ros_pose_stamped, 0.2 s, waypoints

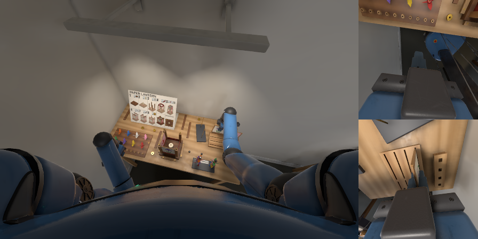R 552 -326 113, 0 1 -100, 98 -22 0, 8. L 319 360 217, 0 1 -100, -28 -96 0, 0. Base. Camera 100 0 965, 54 0 -84, 0 -100 0
right_pose: {position: {x: 0.5522, y: -0.3260, z: 0.1134}, orientation: {x: -0.781, y: -0.624, z: -0.002, w: 0.002}}
right_gripper: {position: 0.0076}
left_pose: {position: {x: 0.3191, y: 0.3597, z: 0.2167}, orientation: {x: -0.990, y: 0.139, z: 0.001, w: 0.002}}
left_gripper: {position: 0.0000}
base: {forward: 0.0000, left: 0.0000, turn_left: 0.000}

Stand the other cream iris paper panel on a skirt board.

right_pose: {position: {x: 0.5524, y: -0.3261, z: 0.1370}, orientation: {x: -0.785, y: -0.620, z: 0.000, w: 0.000}}
right_gripper: {position: 0.0000}
left_pose: {position: {x: 0.3192, y: 0.3597, z: 0.2167}, orientation: {x: -0.990, y: 0.139, z: -0.003, w: 0.002}}
left_gripper: {position: 0.0002}
base: {forward: 0.0000, left: -0.0001, turn_left: 0.000}
